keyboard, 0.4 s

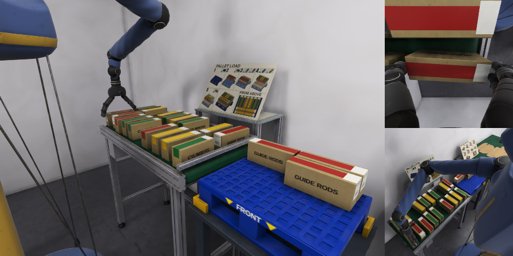R -485 298 1350, 0 100 0, -81 0 -58, 152, tips 0 -105 168, 15 104 169, -15 104 169. Base. Camera 372, -1 30 96, 100 2 0

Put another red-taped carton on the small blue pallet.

> f3 thumb 0 3 2 index 0 -3 3 middle 0 -3 2
